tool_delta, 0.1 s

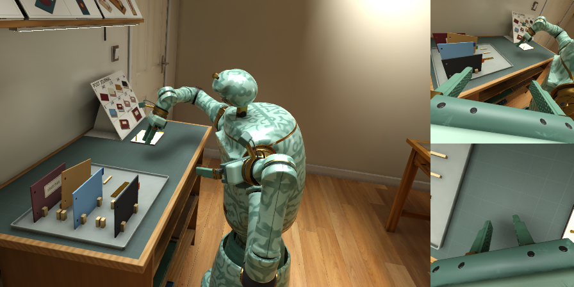R -242 549 1351, -36 91 -22, -39 7 92, 40. L 48 387 816, -63 31 71, 75 -1 66, 110. Base. Camera 632, 4 37 93, 99 -11 0

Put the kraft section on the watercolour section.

R484536490508504484500 L500500500500500500500 B500500500
